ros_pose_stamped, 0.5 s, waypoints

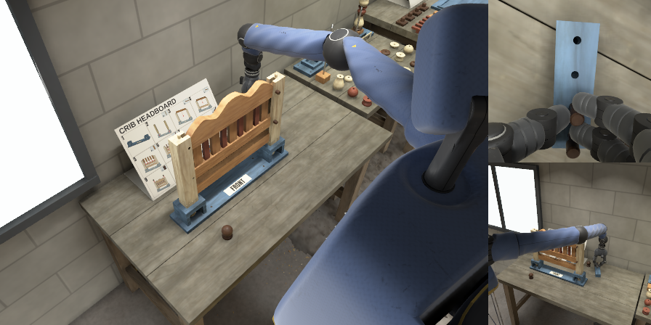R 1006 -372 770, -3 5 -100, -56 83 6, 0, tips 0 -11 178, 15 12 179, -15 11 179. Base. Camera -76 416 1889, 55 -39 -74, -57 -82 1
pose: {position: {x: 1.0056, y: -0.3715, z: 0.7699}, orientation: {x: 0.293, y: -0.956, z: -0.030, w: 0.007}}
gripper: {position: 0.0000}
thumb: {thumb_x: 0.0000, thumb_y: -0.0107, thumb_z: 0.1776}
index: {index_x: 0.0152, index_y: 0.0118, index_z: 0.1786}
middle: {middle_x: -0.0152, middle_y: 0.0111, middle_z: 0.1787}
base: {forward: 0.0000, left: 0.0000, turn_left: 0.000}

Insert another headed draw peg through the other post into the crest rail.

pose: {position: {x: 1.0062, y: -0.3710, z: 0.7818}, orientation: {x: 0.293, y: -0.956, z: -0.031, w: 0.008}}
thumb: {thumb_x: 0.0000, thumb_y: -0.0051, thumb_z: 0.1749}
index: {index_x: 0.0152, index_y: 0.0094, index_z: 0.1767}
middle: {middle_x: -0.0152, middle_y: 0.0075, middle_z: 0.1769}
